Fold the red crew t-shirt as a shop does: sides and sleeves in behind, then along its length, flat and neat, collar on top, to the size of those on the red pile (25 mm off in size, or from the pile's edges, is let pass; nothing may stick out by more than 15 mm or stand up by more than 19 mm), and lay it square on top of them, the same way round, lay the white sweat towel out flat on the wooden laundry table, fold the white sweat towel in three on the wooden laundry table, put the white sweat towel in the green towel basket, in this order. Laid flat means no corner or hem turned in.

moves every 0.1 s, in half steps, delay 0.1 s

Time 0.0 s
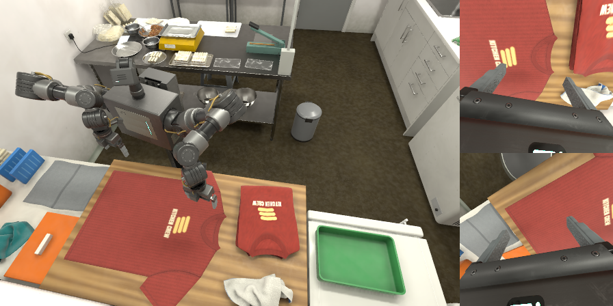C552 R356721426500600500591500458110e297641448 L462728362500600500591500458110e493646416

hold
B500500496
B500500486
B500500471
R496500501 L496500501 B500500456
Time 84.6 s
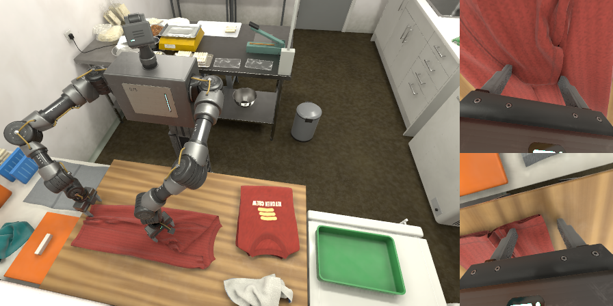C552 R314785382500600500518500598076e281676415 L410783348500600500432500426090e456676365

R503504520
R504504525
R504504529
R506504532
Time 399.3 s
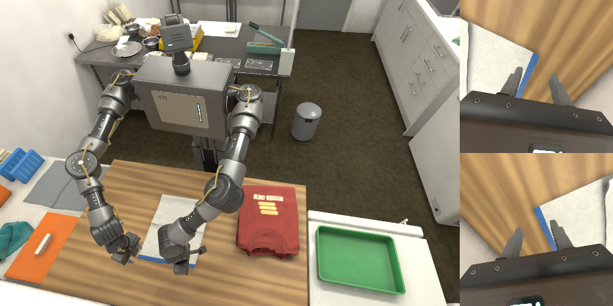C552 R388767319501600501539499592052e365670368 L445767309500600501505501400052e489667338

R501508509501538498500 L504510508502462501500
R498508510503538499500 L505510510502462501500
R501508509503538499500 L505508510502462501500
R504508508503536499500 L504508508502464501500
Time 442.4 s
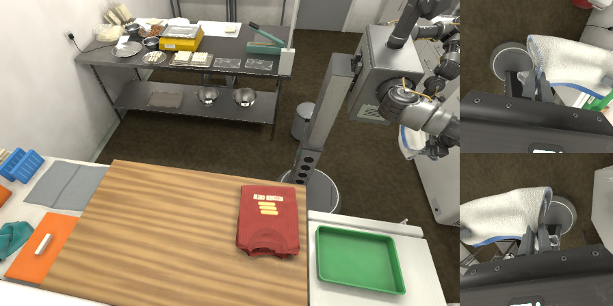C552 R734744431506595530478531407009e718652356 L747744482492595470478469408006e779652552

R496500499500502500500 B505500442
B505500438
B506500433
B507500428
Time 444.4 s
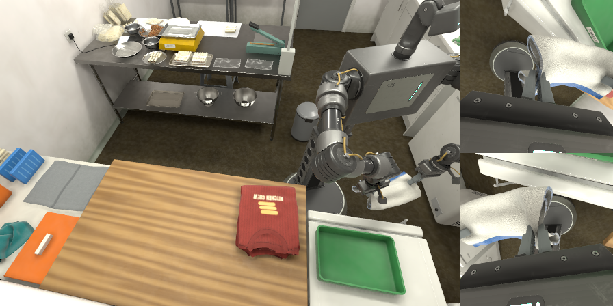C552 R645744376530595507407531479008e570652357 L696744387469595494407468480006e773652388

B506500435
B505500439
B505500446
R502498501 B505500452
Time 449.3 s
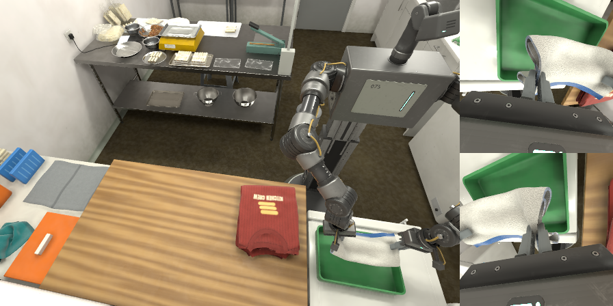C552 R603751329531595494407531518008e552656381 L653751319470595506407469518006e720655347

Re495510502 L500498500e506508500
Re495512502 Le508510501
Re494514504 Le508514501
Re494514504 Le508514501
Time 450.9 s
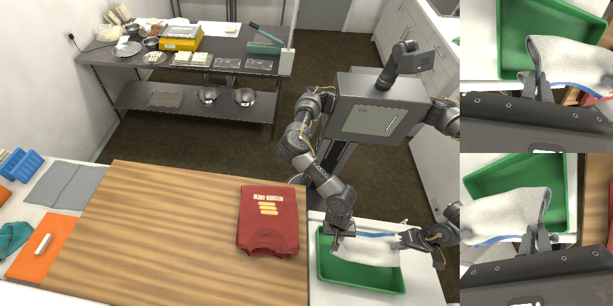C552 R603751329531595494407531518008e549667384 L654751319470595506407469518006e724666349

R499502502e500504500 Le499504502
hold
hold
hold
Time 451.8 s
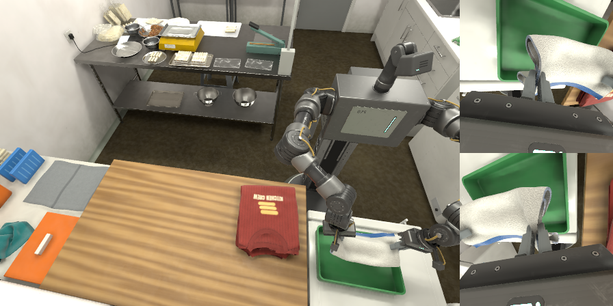C552 R603752329531595494407531518008e549668384 L654752319470595506407469518006e724667349

R507528498 L509528499
R507536498502502501500 L511536500
R507540498 L511542498
R506546500 L507546498498502499500
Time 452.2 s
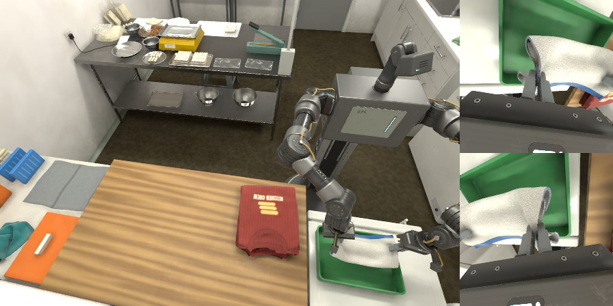C552 R604758328530595494407531519008e550671383 L655758319470595506407469518006e725670348

R504546499 L504546499
R500546500499502502500 L502546501
R497544501 L504546501499500497500
R497540501 L503540499
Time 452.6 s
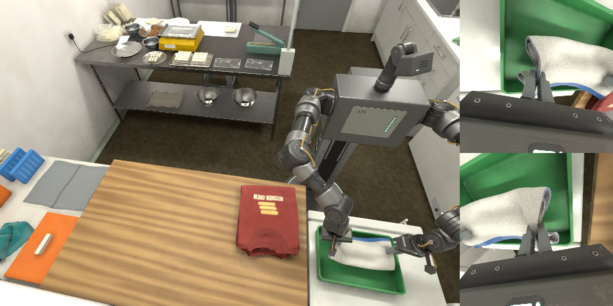C552 R605767328530595494407530519008e552677381 L656767318470595506407469519006e725676348

R497534501501500503500 L503532499
R497526501 L502524501
R499518502 L502518501
R499508502499502502500 L502510501499500497500
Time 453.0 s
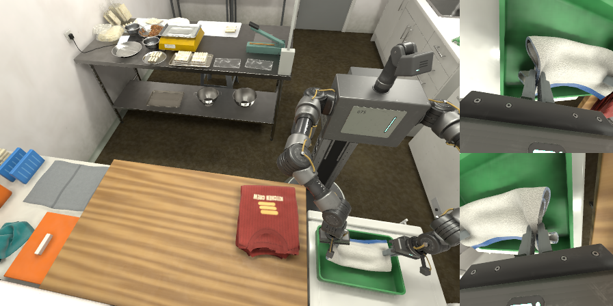C552 R605773328529596495406529519008e553682380 L656773318471595506407470519006e724681347

hold
hold
R498498499
hold
hold
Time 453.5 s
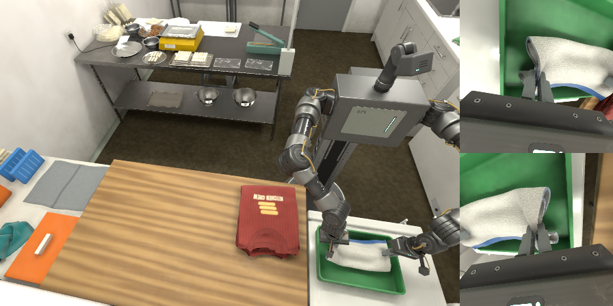C552 R605774329529596494406529519008e553683380 L656774318471596505406471519006e723681347

R500500500 L503500499
R500502500 L503502499
R498506499 L502506501500500500500
R498508499 L502508501
R498510499 L501510498
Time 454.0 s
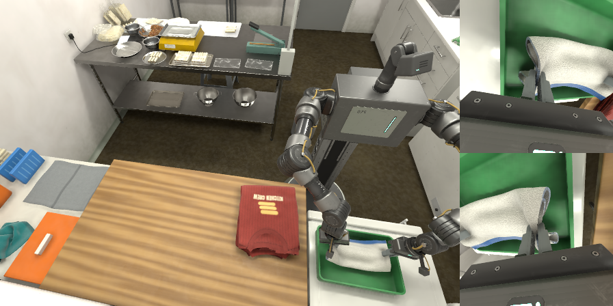C552 R605775328529596494406529519008e553683380 L656775318471596505406471519006e723682347

R499510497500500500500 L501510496
R499510497 L501512496
R499510497 L501512496
R498510495 L499510496
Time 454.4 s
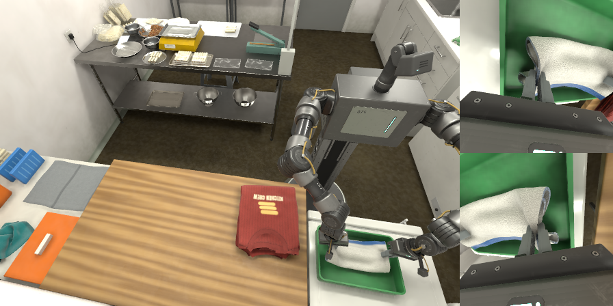C552 R605777328529596494406530519008e554685380 L656777318471596506406470519006e723683347

R496508492 L500508494
R496508492 L499508491
R496508492 L499508491
R497508490 L499508491
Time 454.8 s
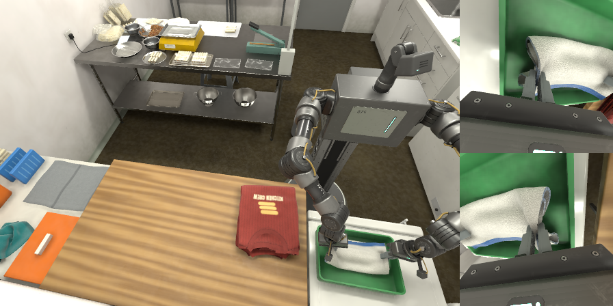C552 R605779327529596494406529518008e555686379 L656779316471596506406470519006e721685347

R497506490 L499506491
R499506491 L500506489
R499506491 L499506491
R497506490 L499508491
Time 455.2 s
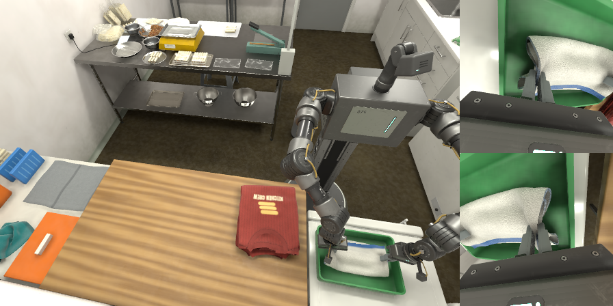C552 R604780325529596495406529519008e557687379 L656780314471596506406470519006e719686347

R497506490 L499508491
R497508490 L499508491
R496508492 L499508491
R498508493 L499508491
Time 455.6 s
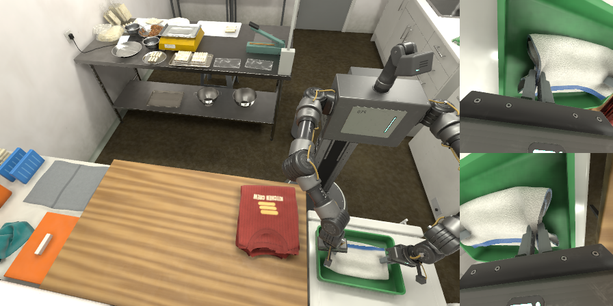C552 R604782323529596494406529519008e559689378 L655782313471596506406470519006e718688347

R498508493 L499508491
R498510493 L500508494
R496510492 L500510494
R498510495 L499510496
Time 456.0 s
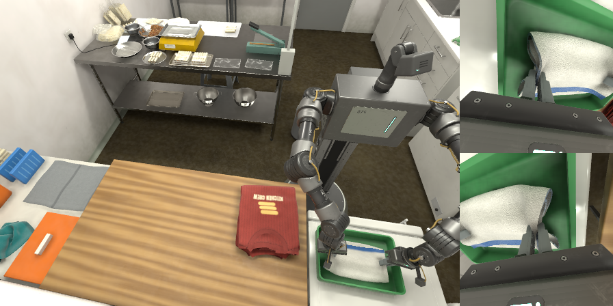C552 R604784321529596494406529519008e560690377 L655784311471596506406471519006e716689347

R498510495 L499512496
R499512497 L499510496
R498510499 L501510498
R500510500 L501508498
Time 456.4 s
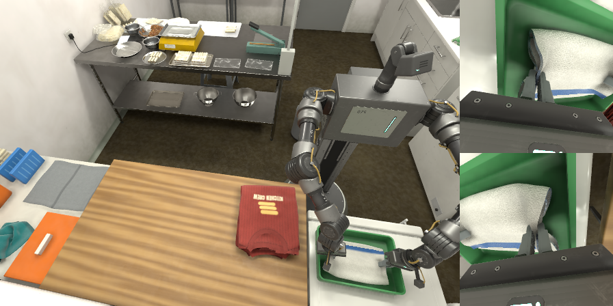C552 R603786320529596494406529519008e562692377 L655786310471596506406470519006e714691347

R500506500 L500508500
R500506500
L502502501
hold
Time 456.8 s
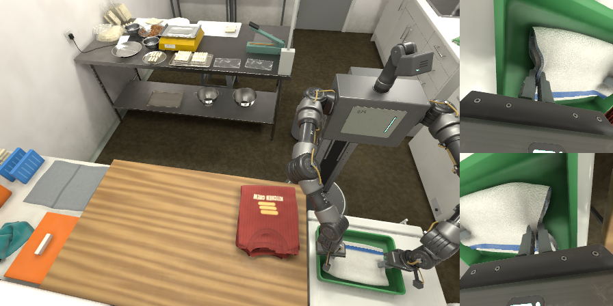C552 R603787320529596494406529519008e562693377 L655788310471596506406471519006e714692347

hold
hold
R497498501501500504519 L499500502499500496521
R497496501501500509534 L499498502500500489535
R499494502503500514500 L499494502497500484500
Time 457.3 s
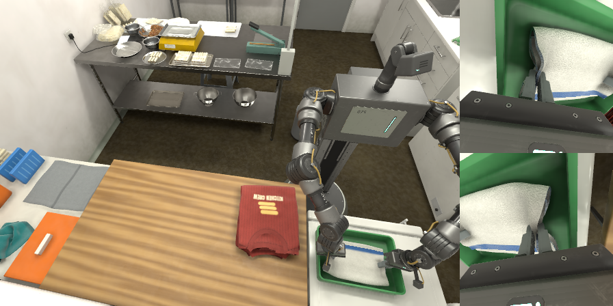C552 R603788320528596494406529518008e563693377 L655788310472596506406471519006e713692347

R499492502504502518538 L500492500496500482529
R499492502504500518500 L500492500496500482500
R497490501503500516500 L503490499497500484500
R497490501503500514500 L503490499498500487500
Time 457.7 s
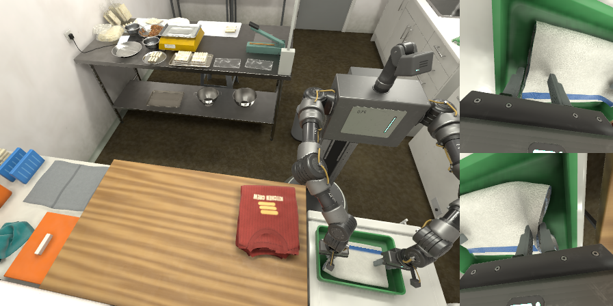C552 R603786320518598496404518519021e569690375 L655786310483598504403482519046e706689348

R500486500502502511500 L503486499498500489500
R497482501502500511500 L504480499497500490500
R496474501500500511500 L504474499497500490500
R497466501501500509500 L504466501499500491500
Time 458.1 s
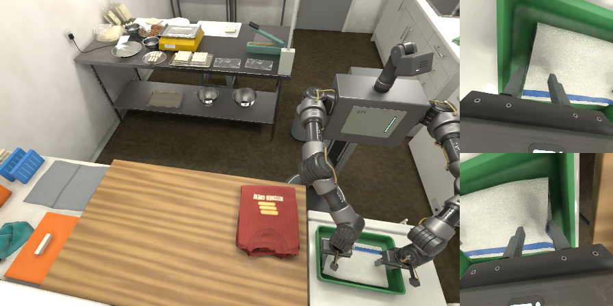C552 R602784320509600498402510520046e574688374 L655784310491600502402491519046e702687348

R497458501502500505500 L502458501498500493500
R497450501502500505500 L502450501499500496500
R499446502 L500446500499500496500e494454504
R502446501501500504500 L500446500499500496500
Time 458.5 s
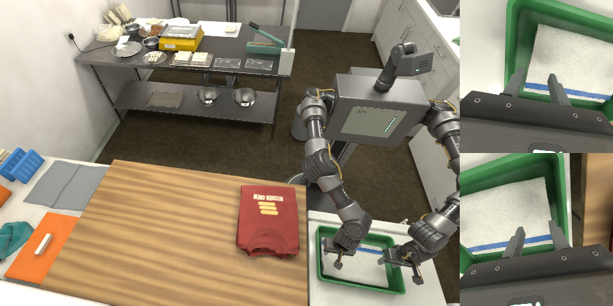C552 R602776320505600499402505520046e575682374 L656776310496600501402495519046e700681349

R499448502501500504500 L500448500499502496500
R500458500502500505500 L499458502500500494500
R500466500502500505500 L500466500
R502482501 L500482500499500496500
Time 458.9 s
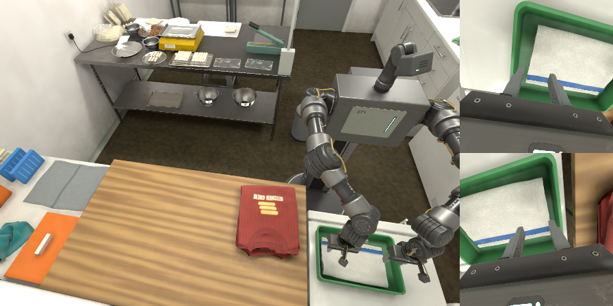C552 R602766321502600499402502520046e576675374 L656766310499600501402499519046e698673350

hold
hold
L500498500
hold
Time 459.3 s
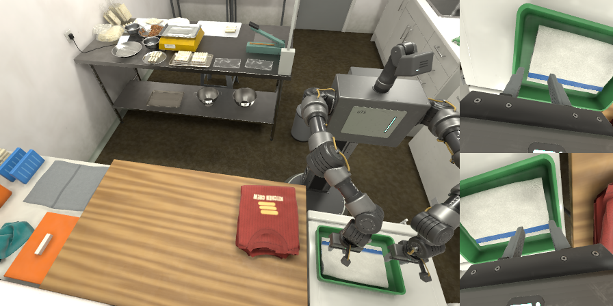C552 R602763321500600500402500520046e578673374 L656764310501600500402501519046e697671350

hold
R498500495500500500496 L502494501500500500505
R494502487500500500488 L504484501500500500516
R490504480 L506474502
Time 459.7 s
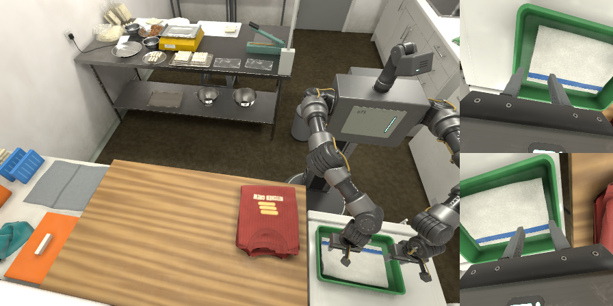C552 R602763320500600500402500520042e578673374 L656763310501600500402501519046e697671350

R490508475499500502490 L507466505499500502516
R489512471 L510458508
R487518470500500500493 L513452511499500502512
R487520472 L516452514
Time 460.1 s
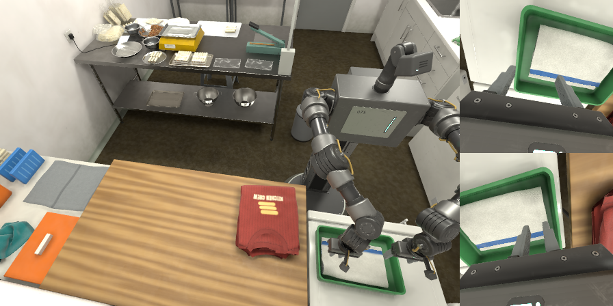C552 R600765315500600500402500520024e583677373 L657757310500600500402500519076e701666351

R488522474498500499495 L517454517500500500509
R492526480 L518458521
R494528487499500502497 L521460525500500500507
R496534492 L521464529
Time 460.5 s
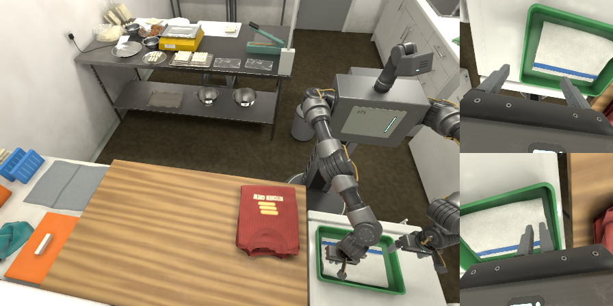C552 R597769310500600500402500520012e590684372 L661748314500600500402500519097e707659351

R496538492 L523464532500500500504
R498538495 L523472532
R497534497 L519478530
R499526497 L515484523
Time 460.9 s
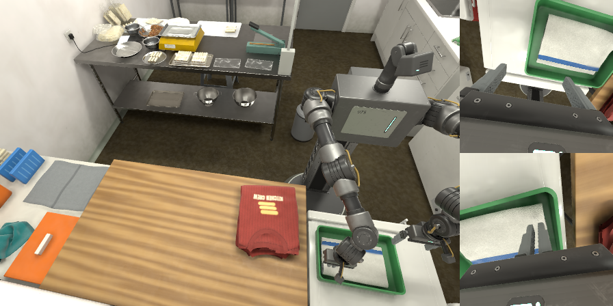C552 R597777309499600500402499520008e595692373 L665741320499600499402500519108e715653353

R500520500 L509488516
R501510498 L505494510
hold
hold
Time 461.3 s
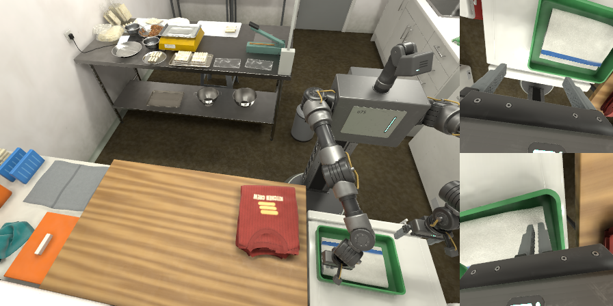C552 R597781309499600500402499520008e596695373 L667739323500600499402500520108e719651353

hold
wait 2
R497500501
hold
hold
